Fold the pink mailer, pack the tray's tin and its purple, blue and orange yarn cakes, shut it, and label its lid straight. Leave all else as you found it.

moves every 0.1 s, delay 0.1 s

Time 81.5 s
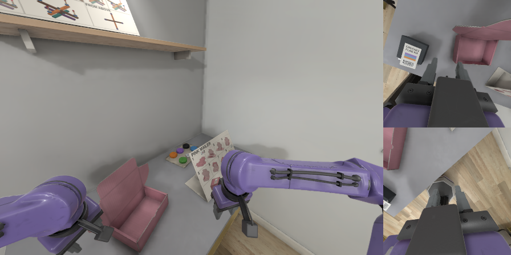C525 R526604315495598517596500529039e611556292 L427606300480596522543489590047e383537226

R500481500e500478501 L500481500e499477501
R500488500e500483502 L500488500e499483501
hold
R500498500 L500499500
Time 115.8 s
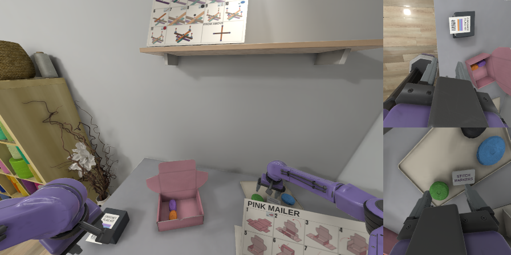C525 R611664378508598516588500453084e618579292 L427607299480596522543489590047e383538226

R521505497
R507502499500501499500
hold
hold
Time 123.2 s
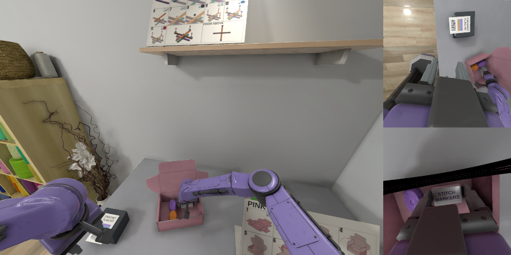C525 R493680374494594534599500516079e560585323 L427607299480596521543489590047e383538226

hold
hold
hold
hold
R500483499
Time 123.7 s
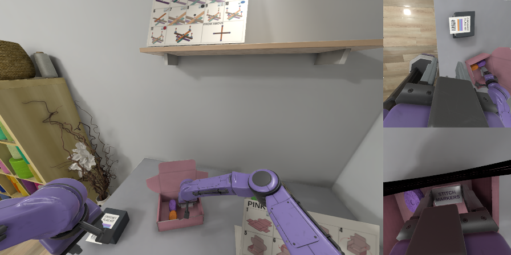C525 R493680374494594534599500516072e560585323 L427607299480596522543489590047e383538226

R500466498
R501454495e514474499
R502455490e515476498
R502456486e517475496
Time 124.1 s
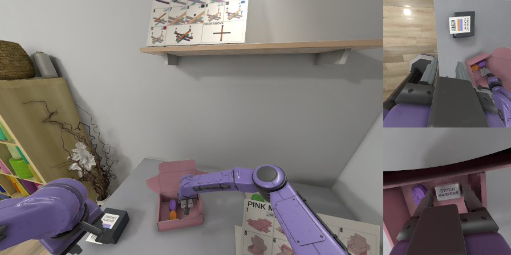C525 R493670373494594534599500516072e563579323 L427607299480596521543489590047e383538226

R506459485500501500500e517475495
R524474488500505500500e527482493
R545490493500509500500e536490491
R559500498500511500500e545495487
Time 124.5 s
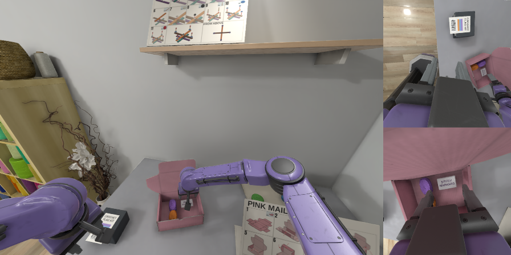C525 R496655368495594534599500514072e571570321 L427607299480596522543489590047e383537226

R563501502499511500500e544499485
R563501505499511499500e542501483
R562500507499511499500e540502481
R560499509500511499500e539503479
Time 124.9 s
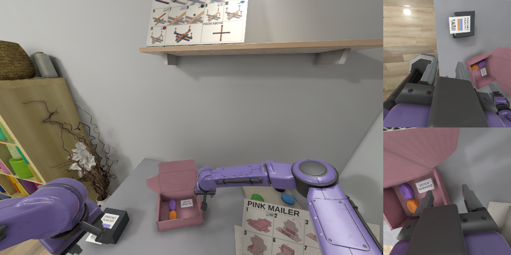C525 R519655369500594534600500500072e587569315 L427607299480596521543489590047e383538226

R561498511500511500500e536505478
R561498512500511500500e531506479
R561499513500510500503e529506478
R560499513500510499500e526508479
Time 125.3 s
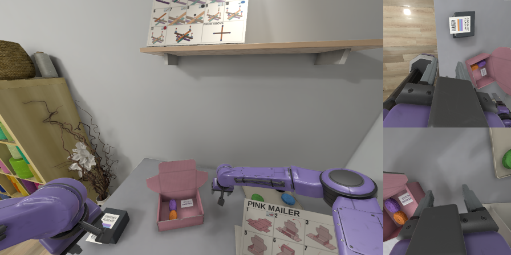C525 R542654373504594534599501486072e602570307 L427607299480596522543489590047e383538226

R560499513500510499500
R561500512500510499500
R561500512500510500500
R561501511500510500500
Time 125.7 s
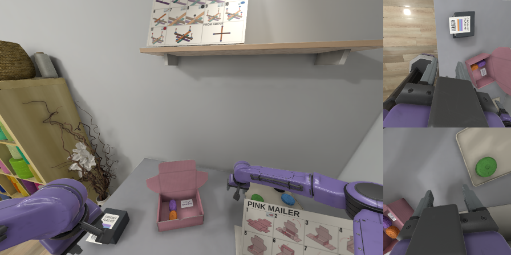C525 R565654378509594533596500473075e611574299 L427608300480596522543489590047e383538226

R561502510500510500500
R561503508500509499500
R561505506500509499500
R561506505500509499500
